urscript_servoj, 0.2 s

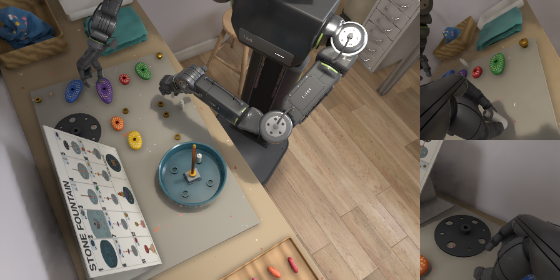R joints 70 95 -95 108 58 -20 67, 470 -452 124, 24 36 -90, 90 -42 8, 15, tips 13 20 104, 13 59 106, 5 36 62, -9 34 55, -18 33 50. L joints 60 -3 -87 92 62 -58 7, 318 -228 86, -10 0 -99, -4 100 0, 4, tips 13 -27 104, 13 -50 105, 6 -37 55, -8 -34 49, -18 -33 45. Torso joints 740. Base. Camera 884 227 1068, -43 -21 -88, -55 83 7
servoj([1.2169, 1.6554, -1.6627, 1.8792, 1.0062, -0.3494, 1.1756]) # right
rq_move(206) # right
set_thumb([0.013, 0.020, 0.104]) # right
set_index([0.013, 0.059, 0.106]) # right
set_middle([0.005, 0.036, 0.062]) # right
set_ring([-0.009, 0.034, 0.055]) # right
set_little([-0.018, 0.033, 0.050]) # right
servoj([1.0515, -0.0541, -1.5242, 1.6119, 1.0773, -1.0067, 0.1289]) # left
rq_move(241) # left
set_thumb([0.013, -0.027, 0.104]) # left
set_index([0.013, -0.050, 0.105]) # left
set_middle([0.006, -0.037, 0.055]) # left
set_ring([-0.008, -0.034, 0.049]) # left
set_little([-0.018, -0.033, 0.045]) # left
set_torso([0.740])
set_base([0.000, 0.000, 0.0000])

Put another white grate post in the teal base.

servoj([1.2183, 1.6573, -1.6600, 1.8813, 1.0118, -0.3529, 1.1705]) # right
set_thumb([0.013, 0.019, 0.104]) # right
set_index([0.012, 0.060, 0.105]) # right
servoj([1.1841, 0.0133, -1.4609, 1.5302, 1.3045, -1.0121, -0.0388]) # left
rq_move(255) # left
set_thumb([0.014, -0.039, 0.101]) # left
set_index([0.015, -0.039, 0.101]) # left
set_middle([0.006, -0.037, 0.053]) # left
set_ring([-0.008, -0.034, 0.048]) # left
set_little([-0.017, -0.034, 0.044]) # left
set_torso([0.739])
set_base([0.000, 0.000, 0.0001])
